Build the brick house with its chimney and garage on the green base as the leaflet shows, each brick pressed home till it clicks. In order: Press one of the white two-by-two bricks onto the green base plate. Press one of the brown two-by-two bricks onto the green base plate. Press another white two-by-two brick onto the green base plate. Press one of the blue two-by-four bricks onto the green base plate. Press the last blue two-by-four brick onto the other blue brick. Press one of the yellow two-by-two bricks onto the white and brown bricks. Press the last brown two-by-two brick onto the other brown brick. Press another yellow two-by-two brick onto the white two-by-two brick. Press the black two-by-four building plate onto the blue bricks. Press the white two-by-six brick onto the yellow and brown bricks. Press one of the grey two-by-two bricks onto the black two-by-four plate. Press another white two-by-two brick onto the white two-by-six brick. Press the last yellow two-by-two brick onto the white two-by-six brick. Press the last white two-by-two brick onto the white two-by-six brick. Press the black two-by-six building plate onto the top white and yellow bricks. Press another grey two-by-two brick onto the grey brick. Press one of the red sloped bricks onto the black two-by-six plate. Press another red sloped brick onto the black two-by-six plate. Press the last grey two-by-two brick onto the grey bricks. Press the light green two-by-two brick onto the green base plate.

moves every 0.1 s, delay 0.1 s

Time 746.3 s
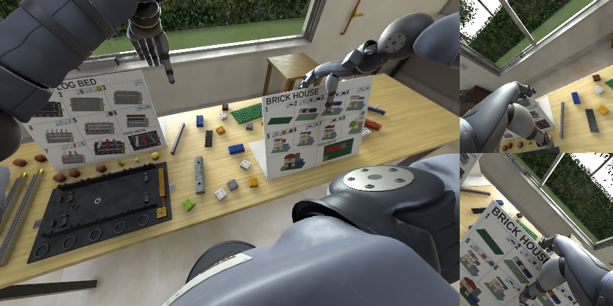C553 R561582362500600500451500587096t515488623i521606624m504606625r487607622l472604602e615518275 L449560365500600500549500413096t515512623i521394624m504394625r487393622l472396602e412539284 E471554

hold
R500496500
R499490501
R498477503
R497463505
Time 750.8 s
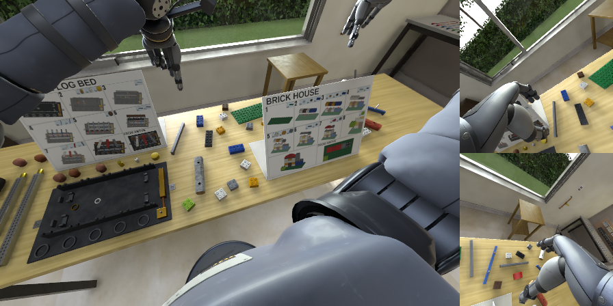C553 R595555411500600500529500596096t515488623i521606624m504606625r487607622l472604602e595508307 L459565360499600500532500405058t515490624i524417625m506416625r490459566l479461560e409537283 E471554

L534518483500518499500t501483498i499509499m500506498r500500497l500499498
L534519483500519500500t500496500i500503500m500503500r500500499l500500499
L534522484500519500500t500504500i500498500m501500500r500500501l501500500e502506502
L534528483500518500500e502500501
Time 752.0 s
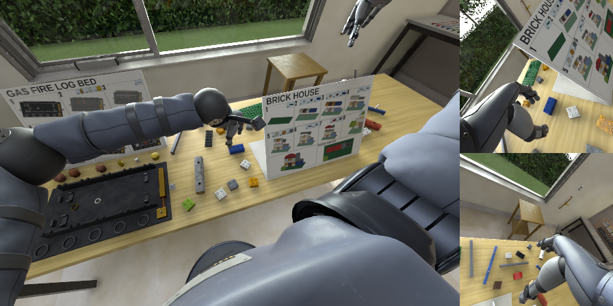C553 R595555411500600500529500596096t515488623i521606624m504606625r487607622l472604602e595508307 L499608341500600500460499408054t515487624i523419625m507419625r490459566l478461560e414557287 E471554

L519537491500510499500e511544497
L516532492501509500500e510539495
L512524494501506500500e508525496
L508518496500504500500e505518496
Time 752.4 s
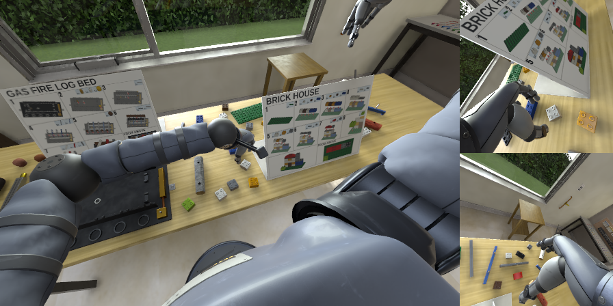C553 R595555411500600500529500596096t515488623i521606624m504606625r487607622l472604602e595508307 L508624337500600500445500416054t515487624i523419625m507419625r490459566l478461560e419574286 E471554

L504513497e504517496
L501508499e501515495
L500504500e500510496
L499503500
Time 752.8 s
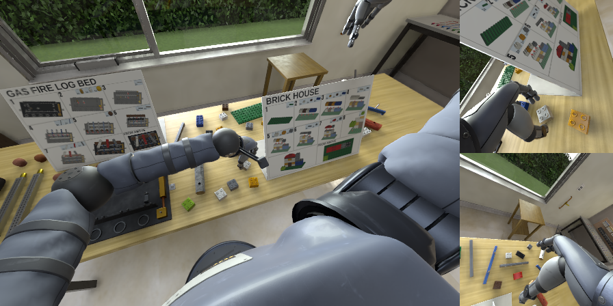C553 R595555411500600500529500596096t515488623i521606624m504606625r487607622l472604602e595508307 L510631336500600500442500418054t515487624i523419625m507419625r490459566l478461560e421582284 E471554

hold
hold
L500501500t500499500i500501500
L500505500500501500500t500490500i500509500m500509500
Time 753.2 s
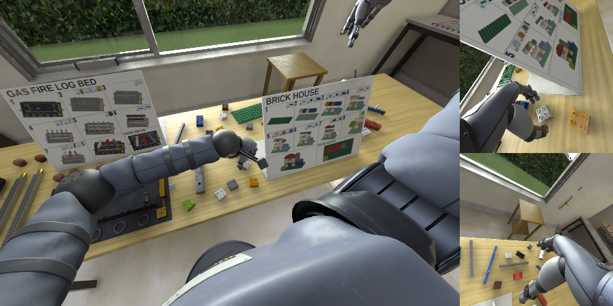C553 R595555411500600500529500596096t515488623i521606624m504606625r487607622l472604602e595508307 L510632336500600500443500418054t515487624i523419625m507419625r490459566l478461560e421583284 E471554

L500510500500502500500t500487500i500512500m500512500
L500512500i500512500m500512500
L500510500t500490500i500511500m500512500
L500505500t500498500i500501500m500501500
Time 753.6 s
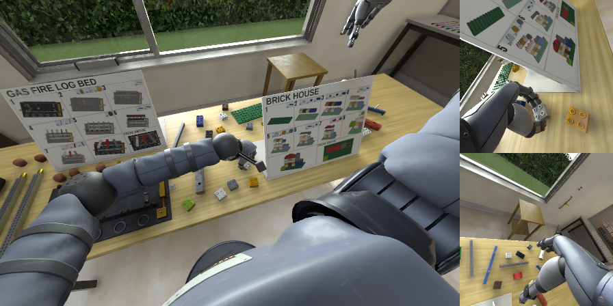C553 R595555411500600500529500596096t515488623i521606624m504606625r487607622l472604602e595508307 L510636336500600500441500419030t515476624i524431625m507431625r490459566l478461560e422584283 E471554

Lt502481495i499508498m499507497r500500498l501500498
Lt504464485i498516494m499515493r500500497
Lt505457479i497521492m499520491l501500497
Lt505459480r500500497
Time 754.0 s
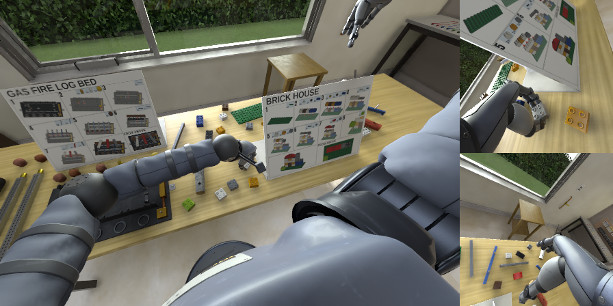C553 R595555411500600500529500596096t515488623i521606624m504606625r487607622l472604602e595508307 L510636336500600500441500419025t515473624i524432625m506432625r490460564l479461558e422585283 E471554

Lt505458479i497525491m499523490r500500497l501500497
hold
Lr500500497l500500498
L500500500i497524491l500500498
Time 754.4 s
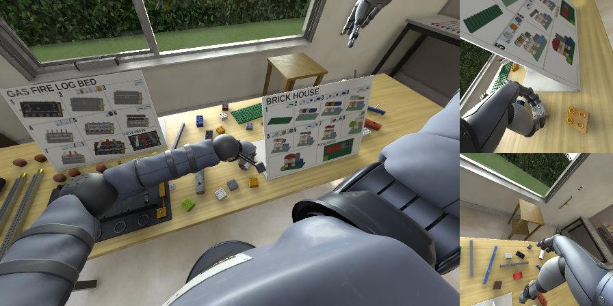C553 R595555411500600500529500596096t515488623i521606624m504606625r487607622l472604602e595508307 L510636336500600500441500419025t515473624i524433625m508433625r491460561l479461555e422585283 E471554

L500497500
L500492500r499499497l500499498
L500484500
L499478498
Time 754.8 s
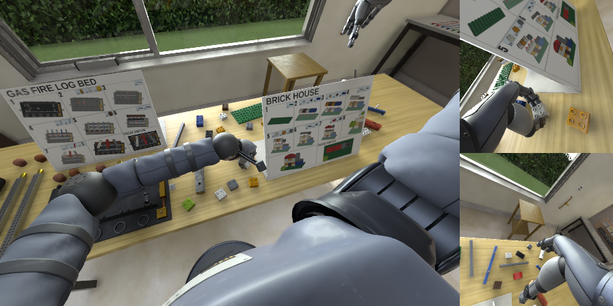C553 R595555411500600500529500596096t515488623i521606624m504606625r487607622l472604602e595508307 L510634336500600500441500419025t515473624i524433625m508433625r490459558l479460553e422584283 E471554

L497474490r500499499l500499499
L495473481e486487500
L491478472e482491497
L489483465r500499499l500499499e481494495
